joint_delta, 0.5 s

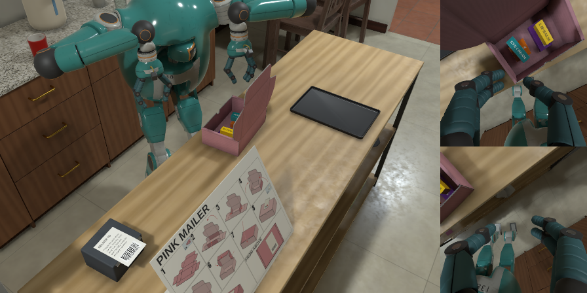R joints 99 69 -51 131 -82 101 -5, 387 -163 169, 17 -1 -99, 0 -100 1, 60, tips 0 -39 146, 12 38 147, -12 38 147. L joints 106 73 -59 132 -80 94 -5, 385 162 171, 17 -1 -99, 0 -100 1, 31, tips 0 24 146, 12 -23 146, -12 -24 147. Torso joints 434. Base. Camera 1511 -415 995, -67 30 -68, 40 92 0

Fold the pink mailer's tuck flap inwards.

R499501500499499499498501t500500500i500500500m500500500 L500498499498499501500499t500499500i500500500m500501500 B492433609
